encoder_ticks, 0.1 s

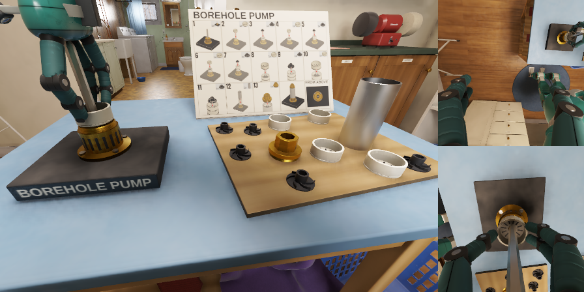R joints 120 12 -85 61 100 -81 74, 496 150 115, 1 2 -100, 100 0 1, 46, tips 0 -31 145, 12 32 147, -12 32 146. L joints 34 138 0 68 -47 115 -96, 342 509 492, 0 0 -100, 0 -100 0, 126, tips 0 75 145, 12 -74 147, -12 -74 147. Torso joints 415. Base. Head -8 31. Camera 190 -12 208, 85 -11 -52, -13 -99 0
3412,2183,1077,2743,3185,1130,2885,46,0,-31,145,12,32,147,-12,32,146,2430,3621,2053,2827,1508,3361,956,126,0,75,145,12,-74,147,-12,-74,147,415,0,0,2048,1962,2402

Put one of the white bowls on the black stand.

3411,2182,1080,2737,3188,1126,2880,31,0,-26,144,12,28,146,-12,27,146,2430,3621,2053,2827,1508,3362,956,126,0,75,145,12,-74,147,-12,-74,147,415,0,0,2048,1962,2402
